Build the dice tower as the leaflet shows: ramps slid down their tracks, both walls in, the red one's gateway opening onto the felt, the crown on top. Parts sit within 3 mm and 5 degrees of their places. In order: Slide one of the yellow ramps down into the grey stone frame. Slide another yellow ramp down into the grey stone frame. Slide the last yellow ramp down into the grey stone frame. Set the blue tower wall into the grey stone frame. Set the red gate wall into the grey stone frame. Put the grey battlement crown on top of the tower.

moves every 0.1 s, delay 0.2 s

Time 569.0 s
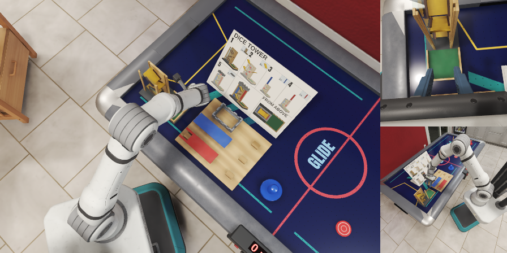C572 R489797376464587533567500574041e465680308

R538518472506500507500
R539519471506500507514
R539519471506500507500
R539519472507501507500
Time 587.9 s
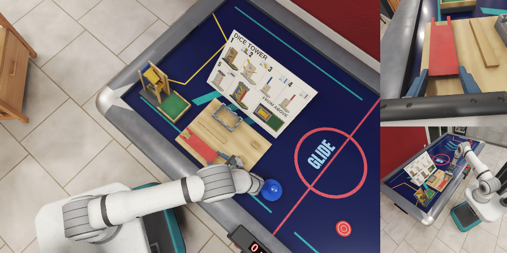C572 R525831321440558555567500574055e517716279

R500483500
R499490500
R500496500
hold
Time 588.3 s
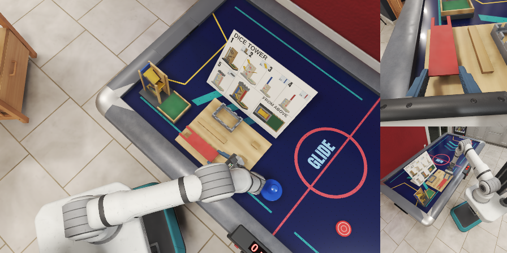C572 R525824321440558555567500574055e516710278

hold
R498495502499500499500
R495489506498500498500
R492480510496500496500
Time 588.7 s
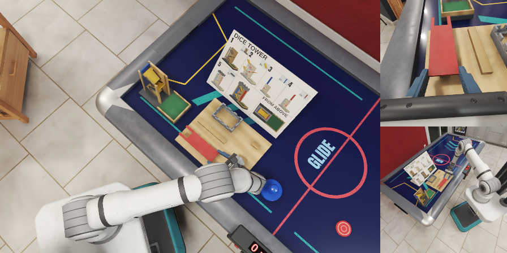C572 R525824321440558555567500574055e516710278

R489472514494500494500
R487463517493500492500
R484459519492499491500
R484457520491499491500
